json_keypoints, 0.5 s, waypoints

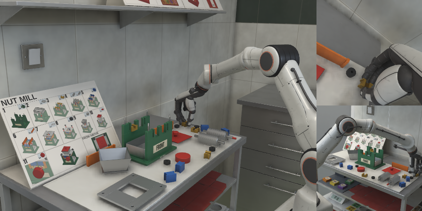R 792 -234 31, 2 -9 -100, 100 0 2, 17, tips 21 47 177, 34 85 178, 9 85 178, -14 57 94, -30 55 84. Base. Camera -190 907 530, 69 -67 -27, -69 -72 2
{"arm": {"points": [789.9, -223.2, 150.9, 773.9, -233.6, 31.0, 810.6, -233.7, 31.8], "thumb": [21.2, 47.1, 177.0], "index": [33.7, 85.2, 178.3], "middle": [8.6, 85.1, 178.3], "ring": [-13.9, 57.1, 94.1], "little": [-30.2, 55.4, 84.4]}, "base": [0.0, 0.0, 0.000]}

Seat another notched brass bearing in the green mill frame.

{"arm": {"points": [789.0, -215.3, 174.6, 781.2, -225.6, 54.8, 801.2, -225.5, 55.2], "thumb": [23.3, 65.6, 170.6], "index": [32.3, 74.1, 175.1], "middle": [8.6, 77.4, 174.6], "ring": [-13.8, 57.1, 87.0], "little": [-29.3, 57.1, 77.8]}, "base": [-0.1, -0.3, 0.000]}
